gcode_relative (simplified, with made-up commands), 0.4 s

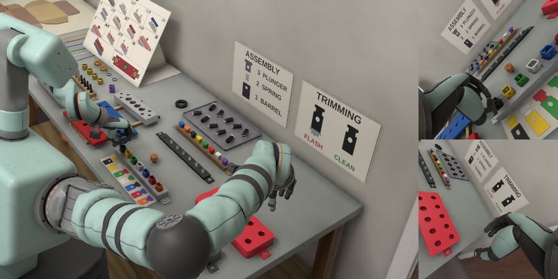R 452 -425 193, 0 -1 -100, 99 17 0, 37, tips 13 14 105, 18 65 105, 3 64 106. L 444 136 46, 8 -1 -100, -98 18 -8, 0, tips 15 -31 90, 16 -47 91, 5 -37 55. Base. Camera -229 -843 934, 59 55 -60, 69 -72 3

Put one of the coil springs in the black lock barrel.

T2 G91 G1 X-0.2 Y0.2 Z-6.5
